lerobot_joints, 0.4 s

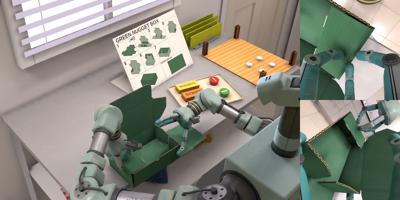R joints 33 26 -24 85 126 -87 19, 525 -65 93, 7 95 -30, 87 8 48, 142, tips 0 -93 141, 74 42 145, -86 50 135. L joints 68 31 -64 92 117 -120 63, 532 143 89, 0 -15 -99, -84 53 -8, 23, tips 0 22 142, 20 -12 144, -12 -8 139. Torso joints 410. Base. Camera -269 710 1164, 58 -52 -63, -66 -75 0
{"right_j1.pos": 33.0, "right_j2.pos": 25.9, "right_j3.pos": -23.9, "right_j4.pos": 85.2, "right_j5.pos": 126.2, "right_j6.pos": -87.0, "right_j7.pos": 19.2, "right_grip.pos": 100, "right_thumb_x.pos": 0.0, "right_thumb_y.pos": -92.6, "right_thumb_z.pos": 140.8, "right_index_x.pos": 73.6, "right_index_y.pos": 42.1, "right_index_z.pos": 145.4, "right_middle_x.pos": -86.1, "right_middle_y.pos": 49.9, "right_middle_z.pos": 135.1, "left_j1.pos": 68.5, "left_j2.pos": 31.2, "left_j3.pos": -64.4, "left_j4.pos": 91.7, "left_j5.pos": 117.3, "left_j6.pos": -119.6, "left_j7.pos": 63.3, "left_grip.pos": 16, "left_thumb_x.pos": 0.0, "left_thumb_y.pos": 22.1, "left_thumb_z.pos": 141.5, "left_index_x.pos": 19.8, "left_index_y.pos": -11.5, "left_index_z.pos": 143.8, "left_middle_x.pos": -11.7, "left_middle_y.pos": -7.8, "left_middle_z.pos": 138.8, "t1.pos": 409.7, "forward.pos": 0.0, "left.pos": 0.0, "turn_left.pos": 0.0}

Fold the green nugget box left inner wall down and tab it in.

{"right_j1.pos": 32.8, "right_j2.pos": 26.1, "right_j3.pos": -23.9, "right_j4.pos": 86.0, "right_j5.pos": 126.1, "right_j6.pos": -86.8, "right_j7.pos": 19.6, "right_grip.pos": 100, "right_thumb_x.pos": 0.0, "right_thumb_y.pos": -89.4, "right_thumb_z.pos": 142.5, "right_index_x.pos": 73.6, "right_index_y.pos": 41.9, "right_index_z.pos": 145.5, "right_middle_x.pos": -83.0, "right_middle_y.pos": 47.2, "right_middle_z.pos": 137.7, "left_j1.pos": 67.4, "left_j2.pos": 31.6, "left_j3.pos": -64.0, "left_j4.pos": 92.8, "left_j5.pos": 115.9, "left_j6.pos": -118.8, "left_j7.pos": 62.9, "left_grip.pos": 16, "left_thumb_x.pos": 0.0, "left_thumb_y.pos": 20.0, "left_thumb_z.pos": 143.2, "left_index_x.pos": 12.5, "left_index_y.pos": -7.6, "left_index_z.pos": 141.2, "left_middle_x.pos": -14.2, "left_middle_y.pos": -8.2, "left_middle_z.pos": 141.8, "t1.pos": 409.8, "forward.pos": 0.4, "left.pos": 0.0, "turn_left.pos": 0.0}
